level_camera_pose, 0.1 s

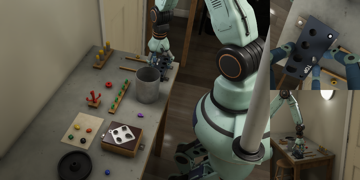R 111 739 946, 0 100 -1, -95 0 31, 52, tips 0 -53 146, 20 15 144, -20 15 144. Base. Camera 783, 1 69 72, 100 -1 0
R528685487500600499405500531052t500500500i500500500m500500500 B500500500

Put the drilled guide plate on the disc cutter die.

R528686486500600499405500531037t500534492i500479495m502480495
